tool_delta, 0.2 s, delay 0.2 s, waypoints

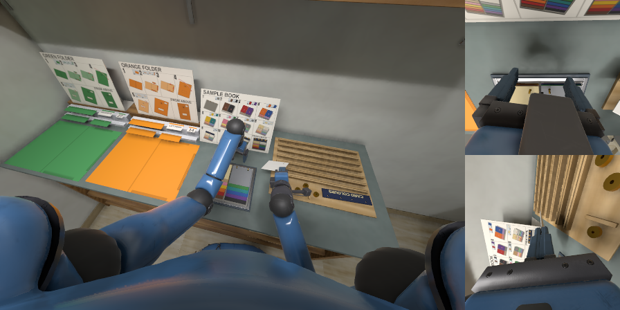R 225 609 353, 29 45 85, 19 84 -51, 1. L 17 669 474, 1 100 8, 91 2 -41, 94. Base. Camera 731, 0 81 58, 100 0 0

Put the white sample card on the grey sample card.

R463530463527472518499 L501500500500500499500 B500500500
